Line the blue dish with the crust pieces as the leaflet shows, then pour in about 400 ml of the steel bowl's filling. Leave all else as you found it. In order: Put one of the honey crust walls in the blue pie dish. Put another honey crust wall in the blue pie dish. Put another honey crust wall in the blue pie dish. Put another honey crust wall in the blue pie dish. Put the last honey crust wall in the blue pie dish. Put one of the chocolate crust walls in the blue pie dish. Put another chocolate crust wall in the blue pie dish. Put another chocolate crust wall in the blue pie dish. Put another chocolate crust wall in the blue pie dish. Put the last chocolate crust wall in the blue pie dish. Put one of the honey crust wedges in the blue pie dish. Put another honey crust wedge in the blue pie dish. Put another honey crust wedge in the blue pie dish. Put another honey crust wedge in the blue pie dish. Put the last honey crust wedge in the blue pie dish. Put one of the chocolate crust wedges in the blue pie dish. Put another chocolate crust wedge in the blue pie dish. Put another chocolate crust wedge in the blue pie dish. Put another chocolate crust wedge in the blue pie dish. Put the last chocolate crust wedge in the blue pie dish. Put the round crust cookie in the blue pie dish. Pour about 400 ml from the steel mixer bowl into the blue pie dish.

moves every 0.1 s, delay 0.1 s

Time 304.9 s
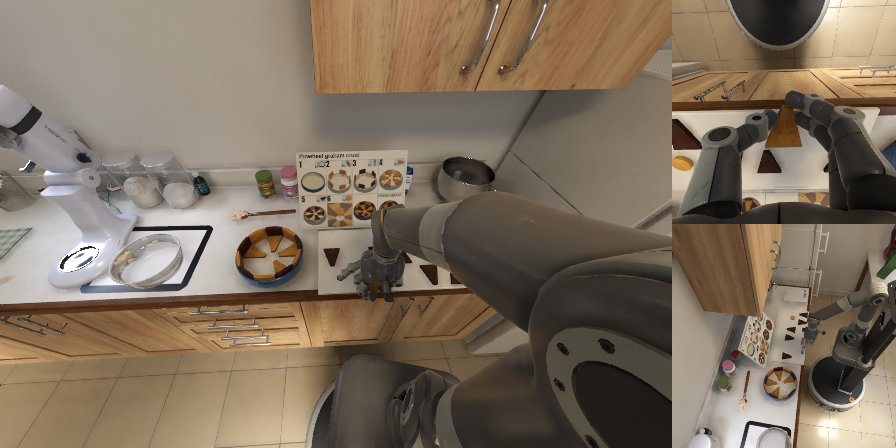C547 R530655330500600503400500503021t500480675i530510675m500525679r470606671e537523252 E511547

Rr500508495
Rr500508495
Rr500507494
hold
hold
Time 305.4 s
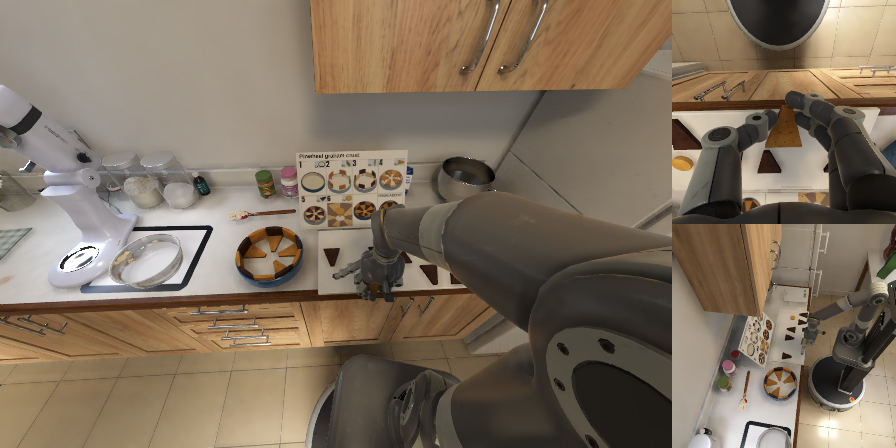C547 R530655330500600503400500503021t500480675i530510675m500525679r470617663e537523252 E511547

R496490501500504500500
R491481503500510501500e490501488
R482485506499520501500e493501497
R474493509499530501500e501500510
R472498511499533501500e505499515
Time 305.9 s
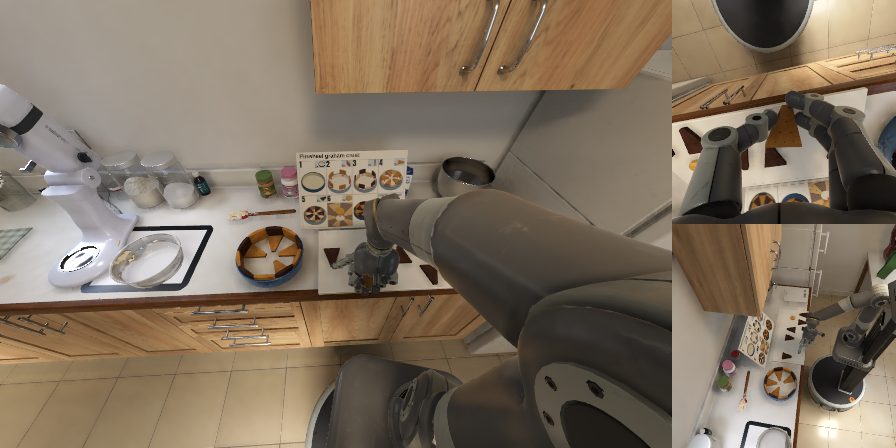C547 R524649332500600503403499526021t500480675i530510675m500525679r470614666e535523250 E511547

R472499509500532501500
R472500508500531501500
R472500509500530501500
R473500509500530502500
R474500509501530502500
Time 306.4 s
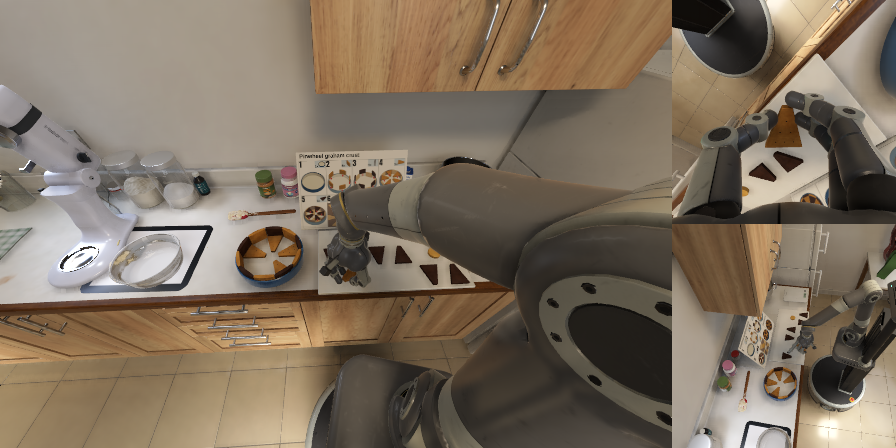C547 R508649337500600502436499577021t500480675i530510675m500525679r470614666e540523260 E511547

R473500509501530501500
R473500509501530501500
R473500509501531502500
R472500508501532502500
R471500509501533501500
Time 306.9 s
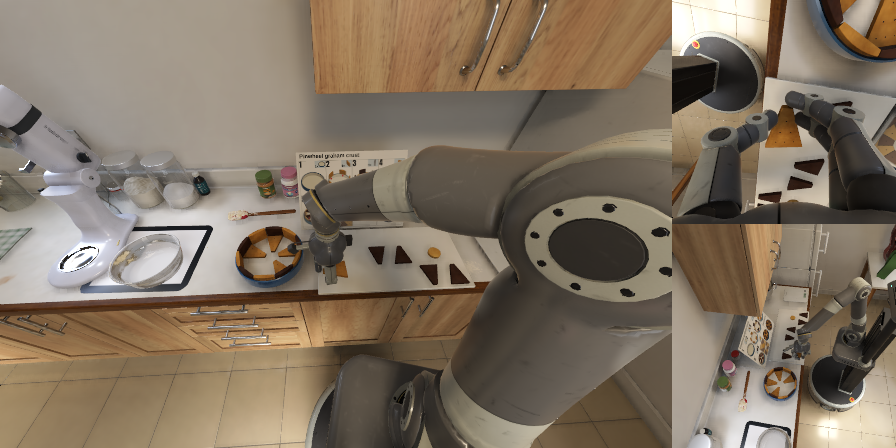C547 R493649342500600503490497599021t500480675i530510675m500525679r470614666e545525275 E511547

R470500510501534501500
R469500510501535501500
R467499510501537501500
R466499511502538500500
R465500511502539500500
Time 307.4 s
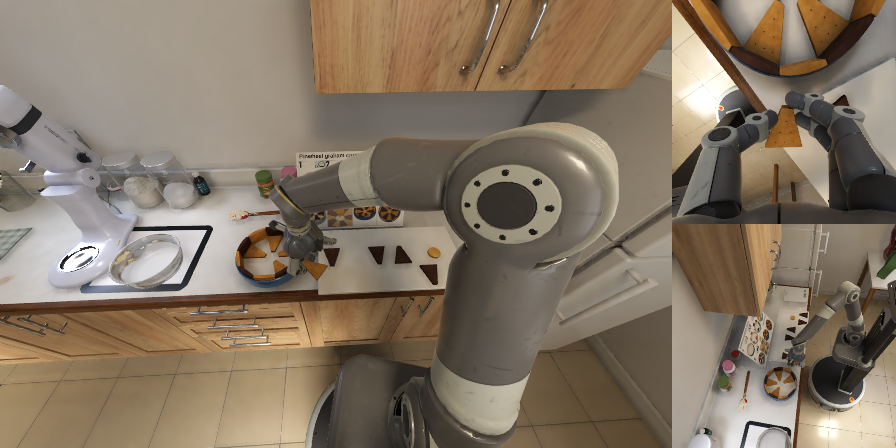C547 R475649348501600504556496583021t500480675i530510675m500525679r470614666e540529288 E511547

R464500511502540500500e479512522
R464500511502540500500
R464500512502540500500
R463500511502541500500
R464500511501541500500
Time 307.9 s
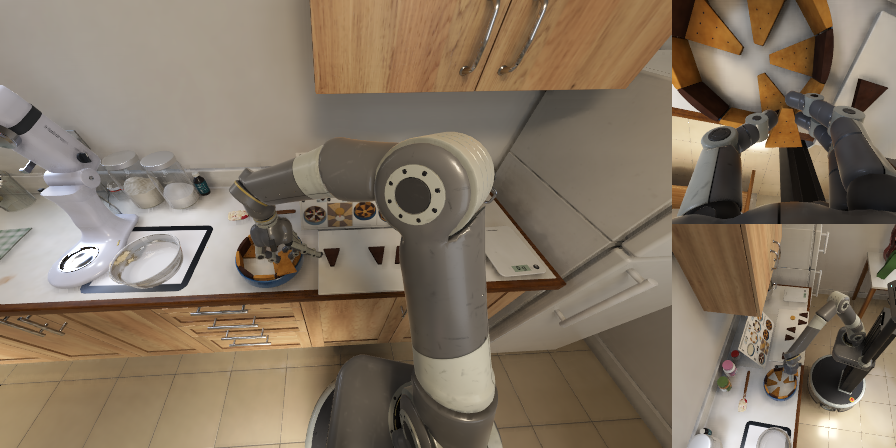C547 R455649354506600504598494519021t500480675i530510675m500525679r470614666e526537300 E511547

R465500512501539499500
R466500512501538499500
R472503509501531499500e476519511
R480506506501522500500e484515509
R490507504501513500500
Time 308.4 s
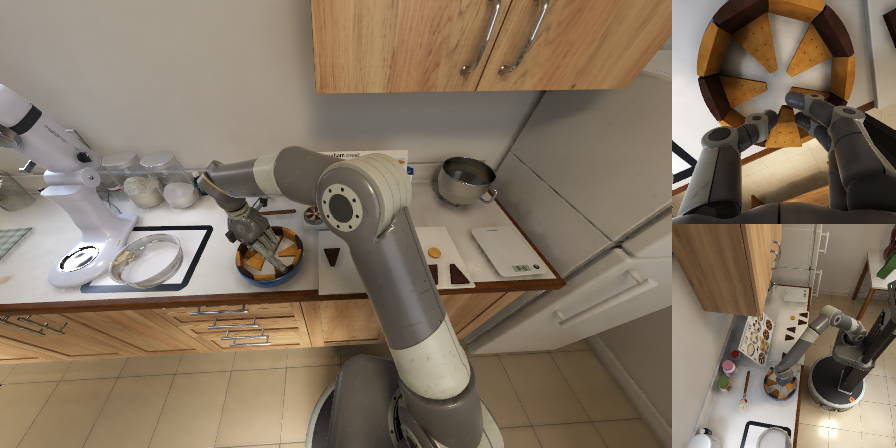C547 R437650360510600499586491449021t500480675i530510675m500525679r470614666e508549308 E511547

R496505501501505500500
R499503500
hold
hold
hold
R500502499502501497500
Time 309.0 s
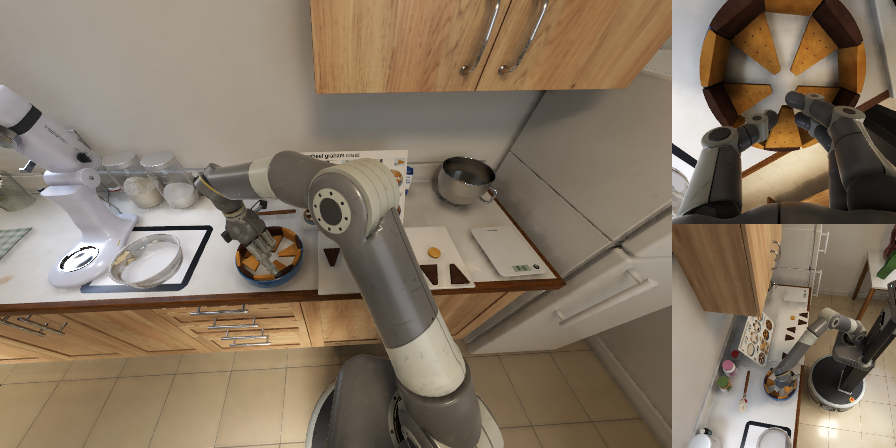C547 R435652360510600500583492445021t500480675i530510675m500525679r470614666e506550309 E511547

R500505499503501494500
R499511499502500495500
R499515500
R499517499
R499516497
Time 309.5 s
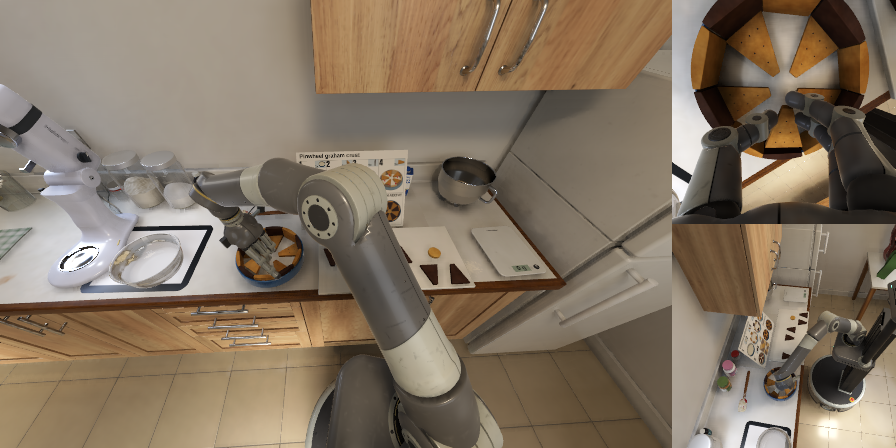C547 R435657360516599502582488445021t500480675i530510675m500525679r470614666e502553309 E511547

R498513496
R499511497
R500508499
R500504499
R499502499r500503498
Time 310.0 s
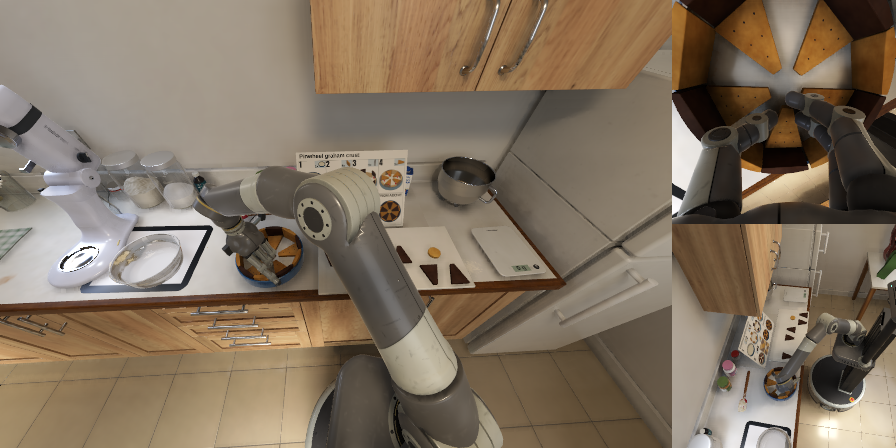C547 R435664359516599502582488445021t500480675i530510675m500525679r470615665e500555310 E511547

Rr500503498
hold
Rr500503498
Rr500503498
Rr500503498
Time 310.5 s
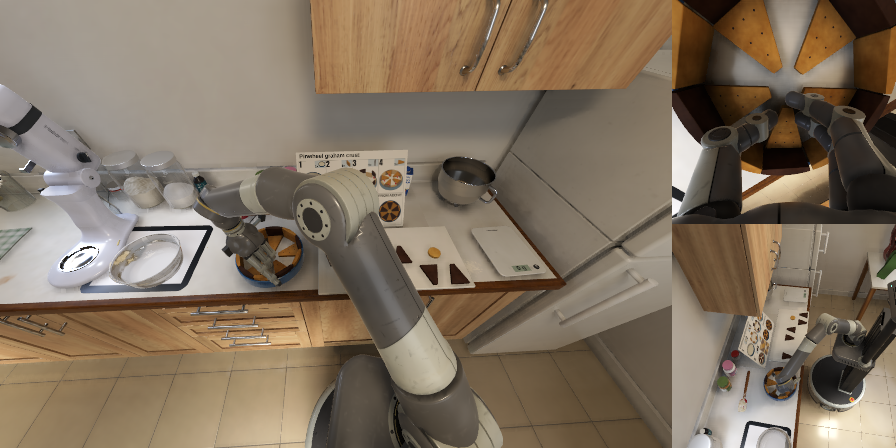C547 R434664359516599502582488445021t500480675i530510675m500525679r470618663e500555310 E511547

Rt500507498m500489497
Rt500502499m500496499r500499500
Rt500499500i500501500m500501500r500498501
Rt500498500i500502500m500502500
Rt500497500i500504500m500503500r500503498
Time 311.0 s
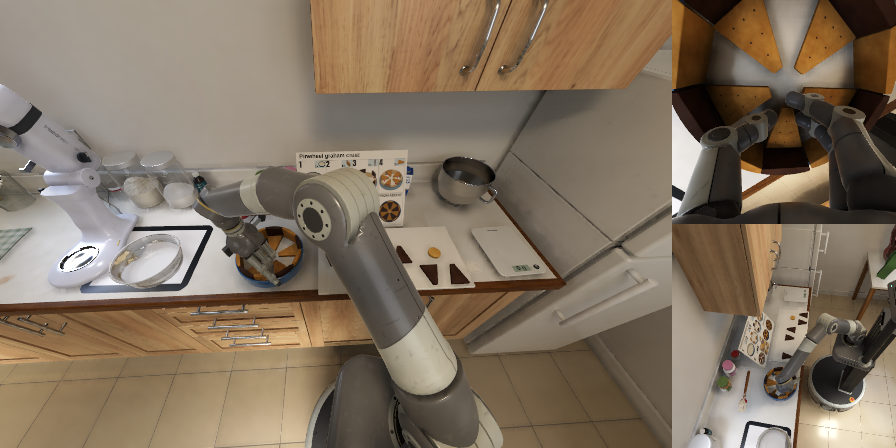C547 R434664359516599502582488445024t500479675i530510675m500526679r470614666e500555310 E511547

Rt500496500i500505501m500504500
Rt500492500i500514502m500506499r500507495
Rt500492500i500514502m500503499r500506495
Ri500512502m500500499r500506495
Rt500497501i500507501m500498500r500506495
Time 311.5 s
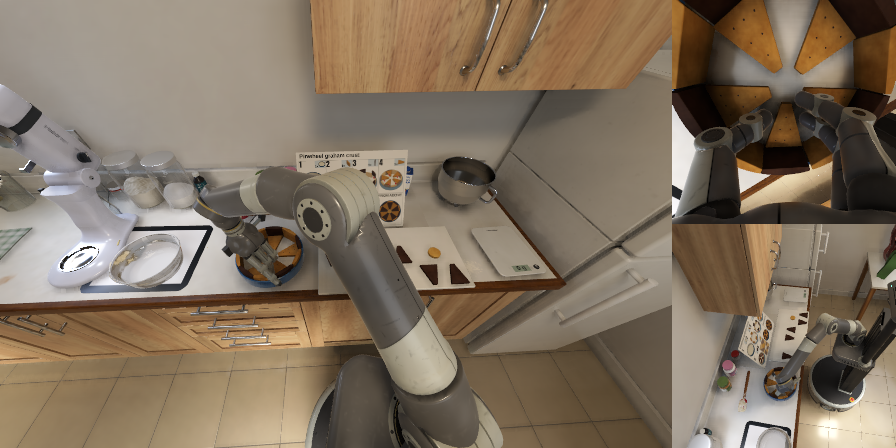C547 R434664359516599502582488445037t500471675i530524677m500531678r470619662e500555310 E511547

R500498499t500498501
R500489499t500498501
R501479500t500499500
R505469501500495500500
R509466502500487500500
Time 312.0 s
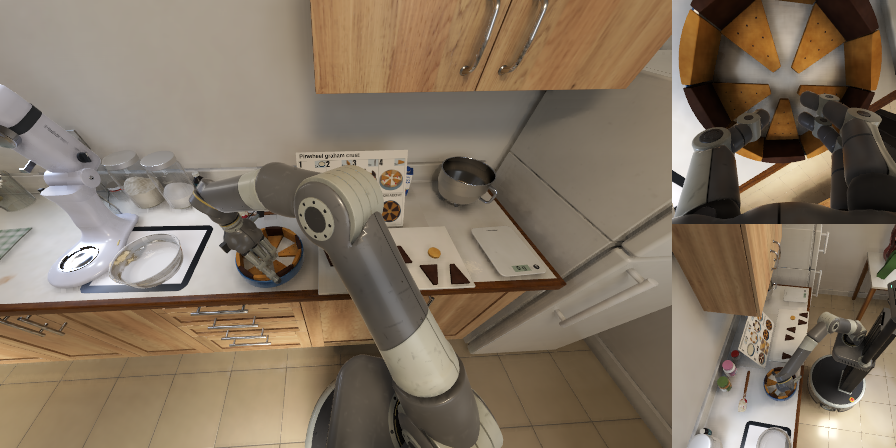C547 R435658359516599503583488446038t500468676i530529678m500530678r470623658e501553309 E511547

R518476503499474501500e524482495
R526490506499463502500e532482497
R530498508499459502500e533484496
R530499506498458501500e532486496
R529499506498457501500e532487497
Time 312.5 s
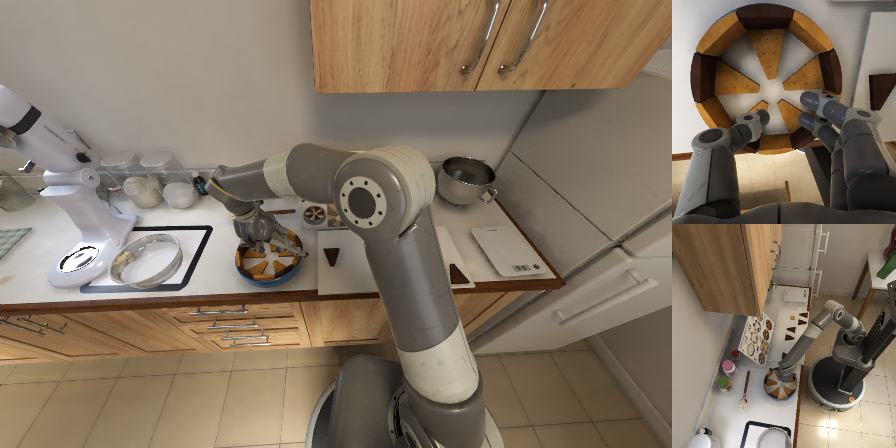C547 R447649362509599509599491504038t500468676i530529678m500530678r470623658e515543305 E511547

R529500507498458501500e531490498
R530500507498458501500e530493499
R530500507498458500500e530495501
R529500507497459500500e528497503
R528500507497460500500e525499504
